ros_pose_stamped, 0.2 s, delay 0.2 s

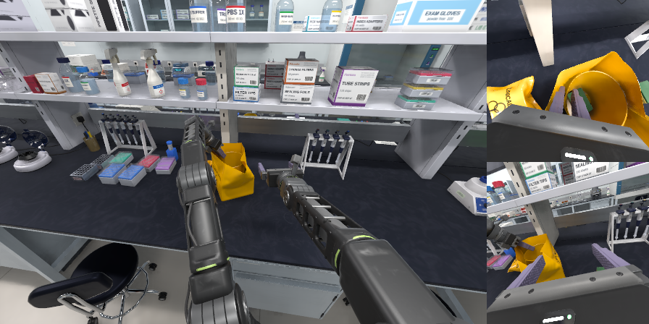R 477 460 282, 52 80 -31, 84 -54 0, 110. L 432 802 172, 52 13 -85, 27 -96 2, 17. Camera 25 74 715, 49 65 -58, 80 -60 0
right_pose: {position: {x: 0.4770, y: 0.4603, z: 0.2821}, orientation: {x: -0.709, y: -0.387, z: -0.518, w: 0.282}}
right_gripper: {position: 0.1100}
left_pose: {position: {x: 0.4321, y: 0.8017, z: 0.1718}, orientation: {x: -0.951, y: -0.136, z: -0.276, w: 0.029}}
left_gripper: {position: 0.0169}

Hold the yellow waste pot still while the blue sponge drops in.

right_pose: {position: {x: 0.4769, y: 0.4602, z: 0.2823}, orientation: {x: -0.709, y: -0.387, z: -0.518, w: 0.282}}
left_pose: {position: {x: 0.4329, y: 0.8011, z: 0.1884}, orientation: {x: -0.951, y: -0.136, z: -0.277, w: 0.030}}
